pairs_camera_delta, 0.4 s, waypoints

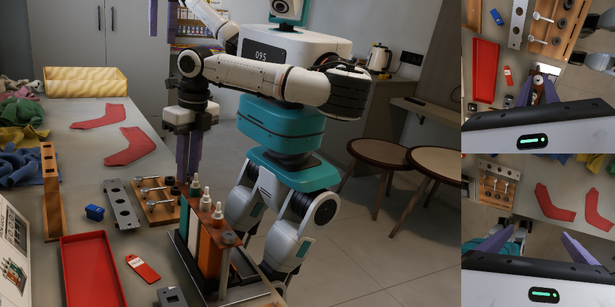R -217 -370 1213, -10 91 40, -54 -39 75, 128. L -100 48 893, -11 91 40, 64 -24 73, 25. Base. Camera 1362, 10 -91 -40

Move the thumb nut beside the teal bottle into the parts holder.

R: position x=+0 y=+0 z=+0 | L: position x=+1 y=-12 z=-3 rotation rx=-0.8 ry=+5.9 rz=+2.6 grip=-25 | base forward=+0 left=+0 turn_left=+0.0
